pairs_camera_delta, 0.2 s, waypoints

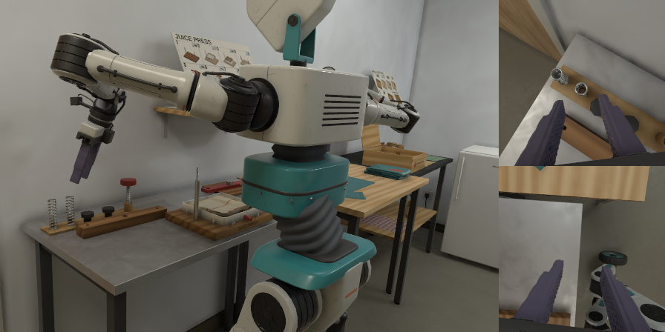R 261 -70 1422, -7 98 21, 72 19 -67, 50. L -482 29 1095, -41 89 20, 1 -21 98, 46. Base. Camera 450, 7 -97 -21

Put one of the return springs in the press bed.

R: position x=+0 y=+0 z=+0 | L: position x=-23 y=+51 z=+12 rotation rx=+0.5 ry=-0.6 rz=-0.2
